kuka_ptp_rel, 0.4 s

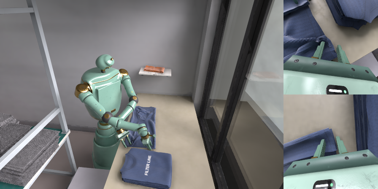R joints 63 1 -62 37 72 -68 -157, 630 -39 817, 27 24 -93, 46 -88 -9, 35. L joints 63 -15 -102 64 50 -89 -67, 464 -142 818, 60 -2 -80, -14 -99 -8, 40. Torso joints 361. Base. Camera 1222 -916 1877, -55 69 -47, 78 62 1

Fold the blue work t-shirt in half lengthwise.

R: PTP_REL {A1 0.03, A2 -0.10, A3 -0.05, A4 -0.21, A5 -0.11, A6 0.17, A7 -0.12}
R: GRIP(35.4)
L: PTP_REL {A1 0.00, A2 -0.24, A3 0.03, A4 -0.67, A5 0.88, A6 -0.86, A7 -0.88}
L: GRIP(29.3)
